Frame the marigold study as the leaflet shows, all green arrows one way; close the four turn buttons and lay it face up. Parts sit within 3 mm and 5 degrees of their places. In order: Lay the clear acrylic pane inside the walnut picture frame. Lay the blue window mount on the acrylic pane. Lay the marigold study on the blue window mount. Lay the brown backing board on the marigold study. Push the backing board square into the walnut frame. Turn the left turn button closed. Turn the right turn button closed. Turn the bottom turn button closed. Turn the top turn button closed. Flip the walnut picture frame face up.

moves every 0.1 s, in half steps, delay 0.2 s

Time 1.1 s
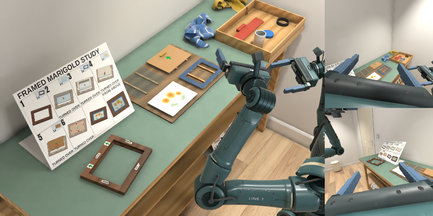C542 R616756576404507473472481594110e681825576 L566697527484506599595528513110e547760451

hold
R500496500 L500496500
R500484500e500484500 L500484500e500484500
R500468500e501468497 L500468500e500468500
R500454500e501456502 L500454500e500456500
R500446500e495448512 L500446500e499448503
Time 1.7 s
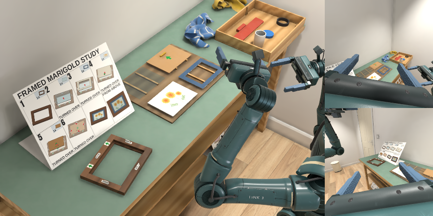C542 R616753576404507473472481594110e681823576 L566694527484506599595528513110e547759451

R500450500e496452509 L500452500e499452503
R500456500e499456503 L502456499e500456500
R500458500e500458500 L500456500e500456500
R500460500e501460497 L500458500e500460500
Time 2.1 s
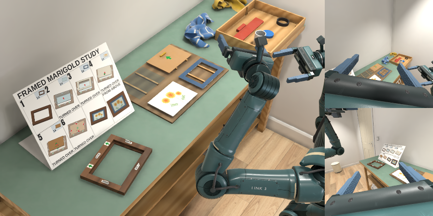C542 R616743576404507473472481594110e680813578 L566684527484506599595528513110e547749452

R500460500e501460497 L500462500e500462500
R500458500e501458497 L500460500e500460500
R500464500e504462491 L500464500e501464497
R500478500e506474486 L500476500e500474496
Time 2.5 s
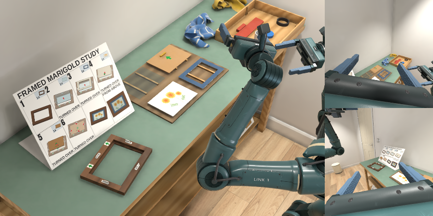C542 R616734576404507473472481594110e681804578 L566675527484506599595528513110e547740452

R500492500
hold
hold
hold
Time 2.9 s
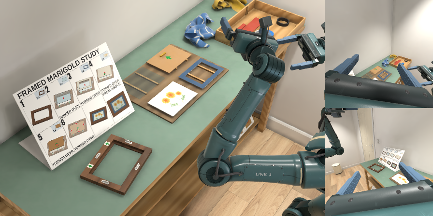C542 R616730575404507473473481594110e681799576 L566671527484506599595528513110e547735451

hold
R488504506499500498460 L497518504499506498460
R473510517499502494460 L494542510500514496460
R453518527499504489460 L488574515501522488460
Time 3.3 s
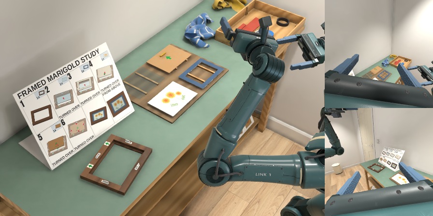C542 R616730576404507473472481594110e681799576 L566671527485506599595528513110e547734451

R440526531496508484460 L483596520501528481464
R439540525494512476460 L480610522504528473500
R444552518492516468460e481486512 L478616523508526464500e552632491
R439558518492518463460e474484511 L476616524514520454500e569636498
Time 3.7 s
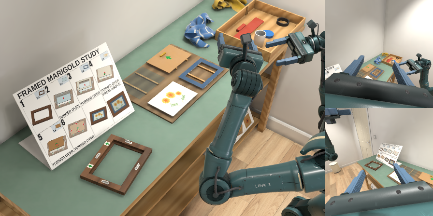C542 R606734581404516477475486596076e679797578 L563688531503506600598518496077e550751448

R432558524493520465460e467480515 L473616526518514448500e584632497
R432552526495520469460e464480514 L474608523521506444500e594616498
R439544525495518473460 L474598520519500445500e598600501
R452534520496512479464 L479578516514496454500
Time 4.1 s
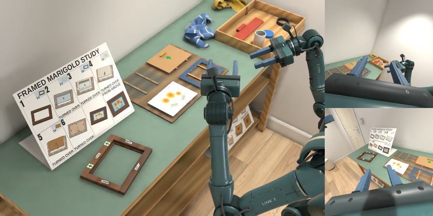C542 R592747586409539488486496599040e674794581 L557713536516491598597485483064e564779447

R467522515498508488500 L483552511510494468500
R484512508499506494500 L492526506505496484500
L496508502502498495500
L500500500
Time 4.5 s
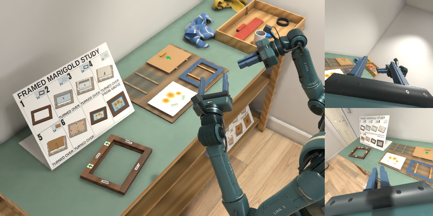C542 R583753590414551495494500600004e668790583 L553727539509477597589458482064e581795447

hold
hold
B504497501
B511491504
B520484507
